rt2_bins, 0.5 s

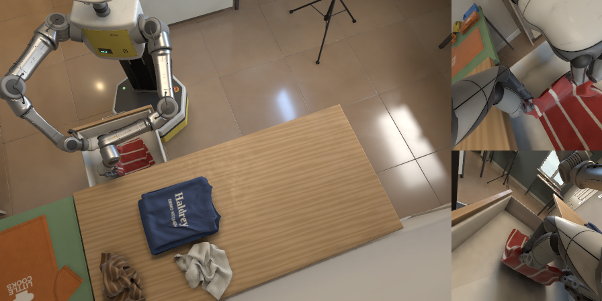R 571 -48 780, -4 11 -99, -35 93 12, 1, tips 16 37 135, 21 54 135, 6 54 135, -12 52 131. L 697 0 778, -10 23 -97, -34 90 25, 0, tips 17 -39 135, 23 -55 136, 7 -55 136, -11 -51 132. Base. Camera 1167 595 2459, -33 -1 -94, -2 100 0

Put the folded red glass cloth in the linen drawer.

0 136 107 97 134 130 129 255 128 128 128 128 128 128 128 128 128 128 128 128 137 108 96 145 134 127 255 128 128 128 128 128 128 128 128 128 128 128 128 128 128 128
